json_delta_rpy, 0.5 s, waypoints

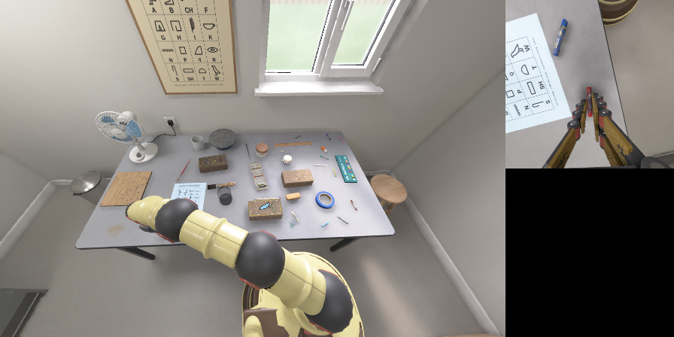R 363 674 25, -1 0 -100, -97 23 1, 10. Base. Head -3 53. Camera 50 199 991, 60 -4 -80, -5 -100 1

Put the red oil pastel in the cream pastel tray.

{"arm": {"position": {"x": 67.9, "y": -114.3, "z": 69.2}, "rotation": {"roll": 0.1, "pitch": -0.1, "yaw": 3.9}, "grip": 0.06}, "base": {"forward": 0.1, "left": -0.1, "turn_left": 0.0}}
